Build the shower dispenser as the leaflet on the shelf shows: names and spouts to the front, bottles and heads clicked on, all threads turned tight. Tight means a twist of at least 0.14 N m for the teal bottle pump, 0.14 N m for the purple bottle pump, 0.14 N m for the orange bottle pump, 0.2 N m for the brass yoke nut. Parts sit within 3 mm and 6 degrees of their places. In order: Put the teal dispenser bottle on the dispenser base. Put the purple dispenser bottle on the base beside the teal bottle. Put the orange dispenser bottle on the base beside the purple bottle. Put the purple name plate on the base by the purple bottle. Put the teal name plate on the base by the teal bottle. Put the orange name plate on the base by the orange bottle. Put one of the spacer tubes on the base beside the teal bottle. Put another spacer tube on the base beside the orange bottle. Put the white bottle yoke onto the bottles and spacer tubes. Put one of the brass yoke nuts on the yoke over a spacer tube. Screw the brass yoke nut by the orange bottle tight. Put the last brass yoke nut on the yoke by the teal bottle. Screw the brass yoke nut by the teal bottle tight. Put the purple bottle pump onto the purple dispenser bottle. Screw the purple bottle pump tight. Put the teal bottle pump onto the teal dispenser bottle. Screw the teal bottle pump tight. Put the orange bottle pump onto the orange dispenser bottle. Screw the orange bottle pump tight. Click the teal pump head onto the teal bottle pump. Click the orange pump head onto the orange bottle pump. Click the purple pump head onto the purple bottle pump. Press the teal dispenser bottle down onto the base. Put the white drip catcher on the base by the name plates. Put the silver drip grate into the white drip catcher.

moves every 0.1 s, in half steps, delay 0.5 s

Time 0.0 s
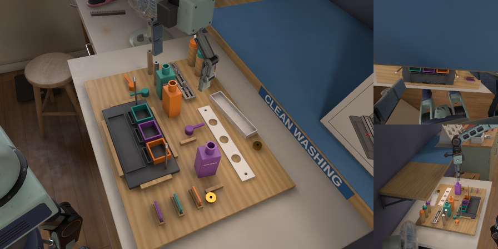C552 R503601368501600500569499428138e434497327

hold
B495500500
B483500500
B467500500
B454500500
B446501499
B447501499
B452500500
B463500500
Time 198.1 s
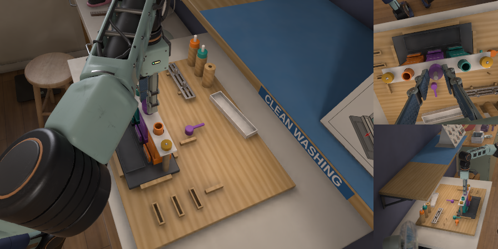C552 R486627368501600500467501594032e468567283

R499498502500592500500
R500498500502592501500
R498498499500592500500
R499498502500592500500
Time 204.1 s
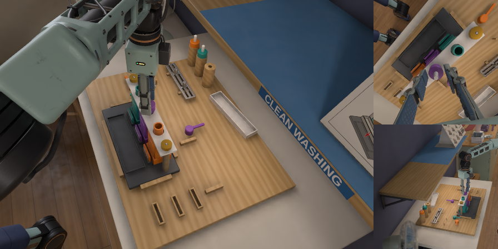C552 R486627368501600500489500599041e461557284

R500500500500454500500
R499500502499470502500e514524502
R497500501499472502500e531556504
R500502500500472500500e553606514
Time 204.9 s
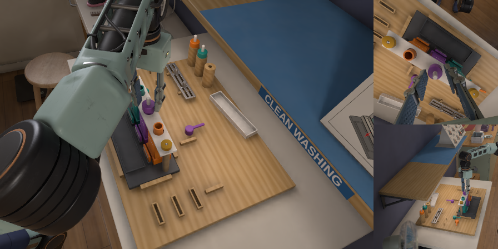C552 R485627368501600500403501522041e470572283

R500500500498502499484
R500500500500510500500
R498500499500524500500
R498500499500550500500
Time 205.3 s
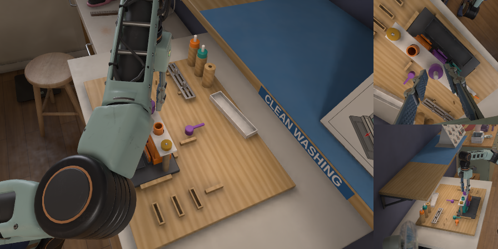C552 R486627368501600500401501515041e476584285

R500500500500578500500
R500500500500590500500
R500500500500594500492
R500500500500594500500
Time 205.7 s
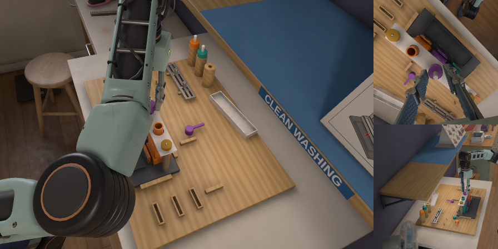C552 R486627368501600500402501520033e475583285

R500500500500594500500
R500500500498594499500
R500500500498594499500
R498500499500594500500
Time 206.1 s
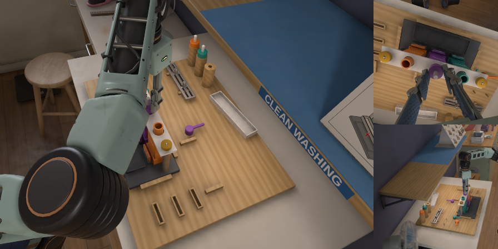C552 R486627368501600500435501576032e473576284

R498500499500594500500
R498500499498594499500
R499500502500594500500
R499498502500594500500
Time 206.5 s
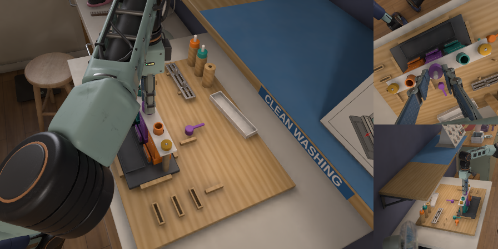C552 R486627368501600500501500600032e469568283

R499498502500594500500
R499498502500594500500
R500498500503594499500
R498498499501592498500
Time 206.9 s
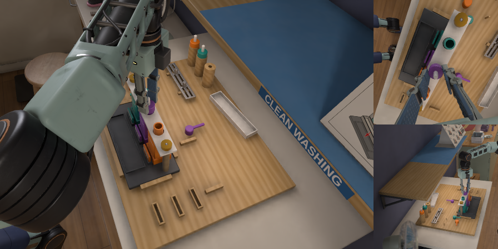C552 R486627368501600500559499581032e463560283

R500498500500594500500
R499498502500596500500
R499498502500594500500
R500498500500594500500
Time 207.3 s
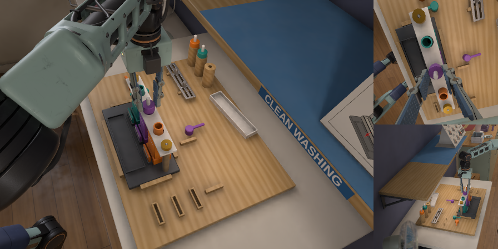C552 R486627368502600500597499523032e456552285

R500498500500594500500
R500498500500594500500
R500498500502594501500
R500498500502594501500
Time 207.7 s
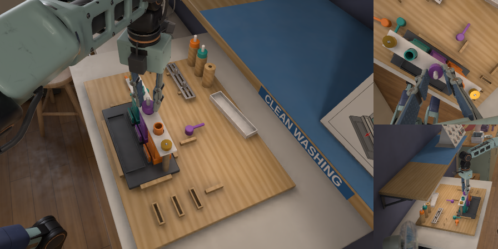C552 R486627368502600500589498454032e449546289

R499498502502594501500
R499498502500594500500
R500498500501594498500
R500496500501592498500
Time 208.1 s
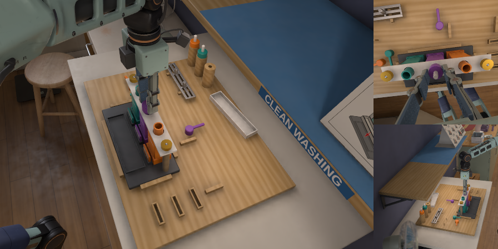C552 R486627368502600499538499407032e443541293

R500496500500594500500
R500496500500592500500
R500496500500582500500
R498496499500570500500
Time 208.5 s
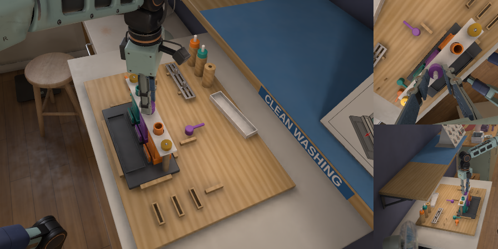C552 R486627368501600499460500408032e438538297

R498496499500562500500
R498496499500554500500
R500496500500550500500
R500496500502548501500
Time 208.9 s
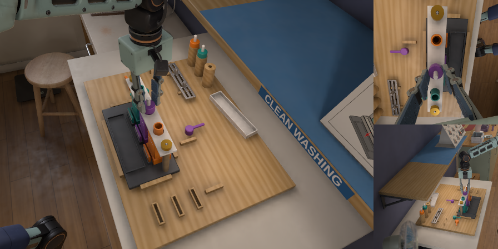C552 R486627368501600499412500453032e434537301

R500496500502538501500
R500500500500500500500
hold
hold
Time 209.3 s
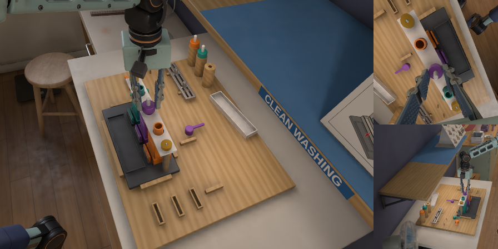C552 R486627368501600499400501494032e432536303

hold
hold
R498500499500500500511
hold
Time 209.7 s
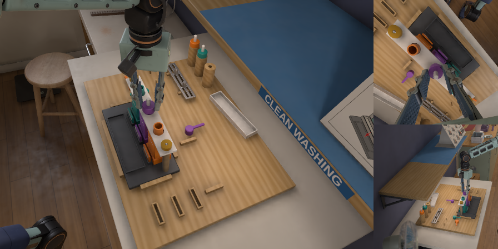C552 R486627368501600500400501503032e431536303

hold
hold
hold
R500490500
R500476500
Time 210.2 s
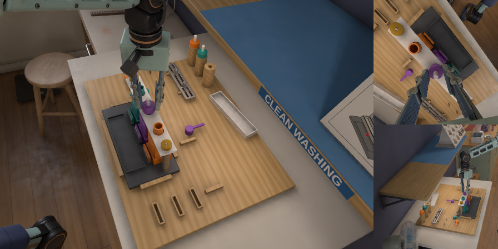C552 R486627368501600500400501503042e431536303

R500460500
R500446500
R502450505501496498500
R505464513503488495500
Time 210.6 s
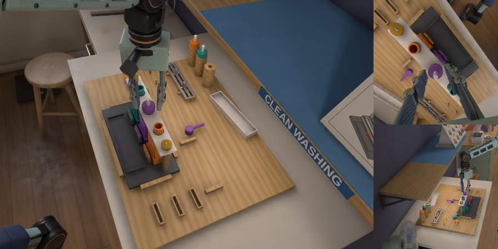C552 R486627368501600500400501503043e431535303

R509484528504474486500
R515500547506460478500
R519512562507448470500
R524520571505438465500
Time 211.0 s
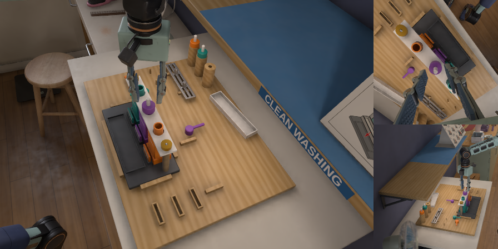C552 R486618368501600500400501503043e428534302

R526522572501436461500e500502509
R525522574498438457500e501504512
R527522575495440455500
R525522574491440454500
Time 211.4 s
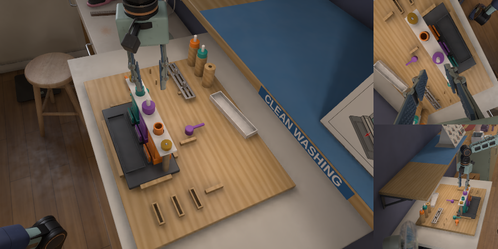C552 R488615376512599505403513480043e427534304

R525524574487442452500
R525522574484444450500
R525522574480448449500
R526524572476452447500
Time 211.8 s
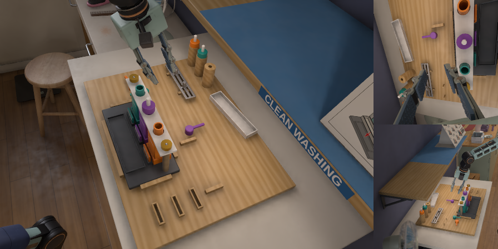C552 R495620394539590517436540435043e427535307

R525522574473454445500e504532562
R525522574470456446500
R525520569470462446500
R521518563471468449500
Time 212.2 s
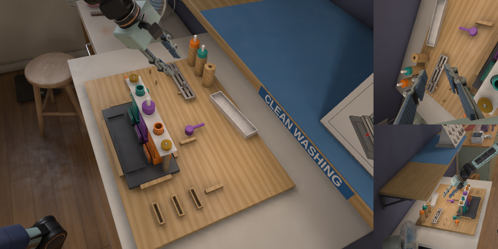C552 R500624408558577526478545414043e427538316

R516514550477476460500
R513510533484486473500
R508504517492494485500
hold
